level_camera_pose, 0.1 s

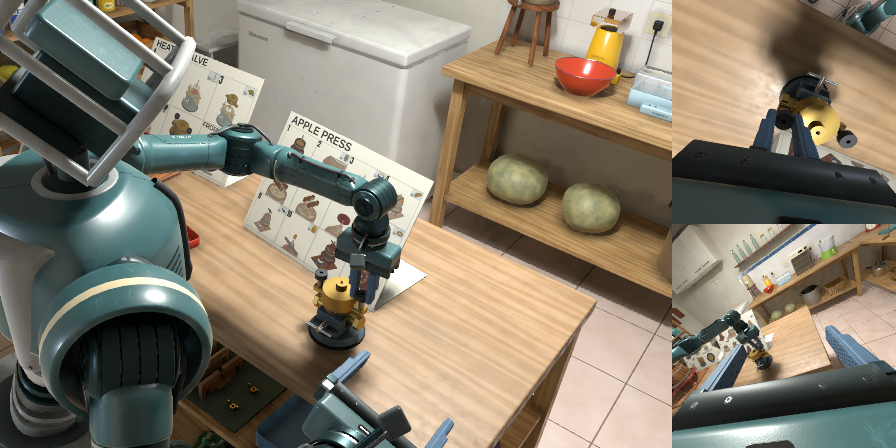R 119 592 544, 52 18 83, 79 28 -55, 110. L 113 823 1003, 0 100 0, -86 0 51, 23. Base. Camera 949, 4 55 83, 100 -8 0
R530648386552518583579528445110 L528706501500600500414500551023 B500500500

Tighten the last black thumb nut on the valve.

L528706501500600500446500584000
